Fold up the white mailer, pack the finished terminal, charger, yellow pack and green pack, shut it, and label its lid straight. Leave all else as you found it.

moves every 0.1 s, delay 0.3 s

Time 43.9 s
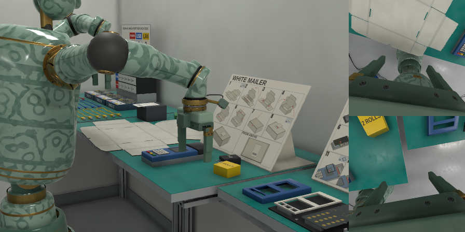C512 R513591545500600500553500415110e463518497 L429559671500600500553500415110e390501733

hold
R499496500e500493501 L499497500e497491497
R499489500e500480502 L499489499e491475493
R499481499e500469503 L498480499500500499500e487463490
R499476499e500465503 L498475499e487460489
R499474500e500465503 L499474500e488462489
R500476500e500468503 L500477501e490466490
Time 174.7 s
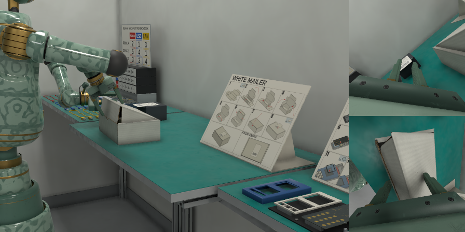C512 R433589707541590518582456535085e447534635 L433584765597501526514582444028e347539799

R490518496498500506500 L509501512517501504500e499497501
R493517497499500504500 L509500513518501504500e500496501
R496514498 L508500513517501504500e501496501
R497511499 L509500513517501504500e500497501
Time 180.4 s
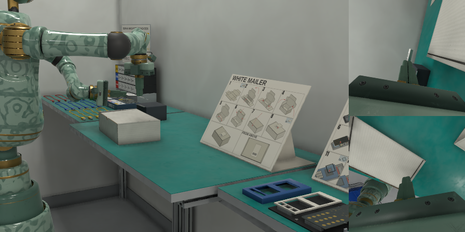C512 R464571688500600500591500459000e452519617 L445576746598508520493600497000e360540793

R494511530501515500500 L494503446498501503500e520530463
R495517526501513499500 L495508447499502503500e517529460
R496522520500510499500 L495513450499502502500e513527460
R497524511500506500500 L496520465e507521470
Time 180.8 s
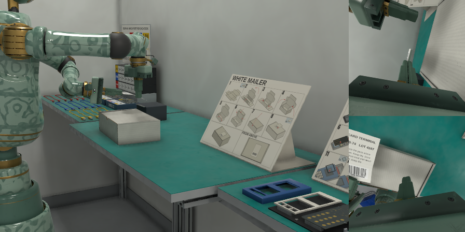C512 R462576703500600500578500437000e450520634 L442573720597513518488599494000e372553777

R499522503 L497524482e501513482
R499514500 L498525493e499508491
L499523497500501501500
L499513500
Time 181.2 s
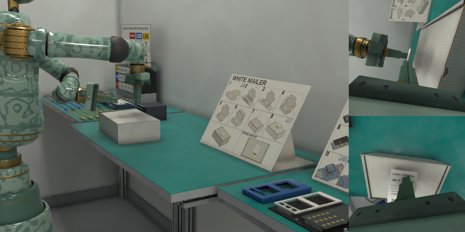C512 R461584710500600499570500428000e448524640 L441579702597516517485599493000e376562765

L499504501
hold
hold
R500510500
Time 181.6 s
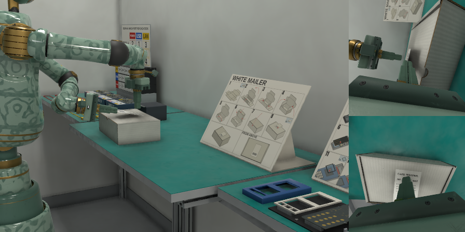C512 R461588710500600500569500428000e447526640 L440588700597517516484599493000e375564762

R500519500
R500519500
R500512500
R499506500
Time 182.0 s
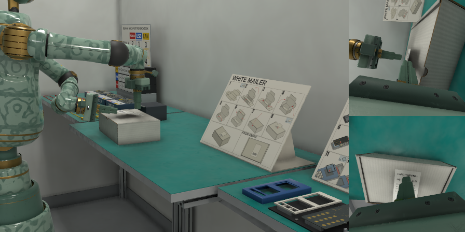C512 R461589710500600500570500428000e447527640 L440588701597517516484598493000e375564763

hold
hold
R499503500 L499497499500500500514
L499496499
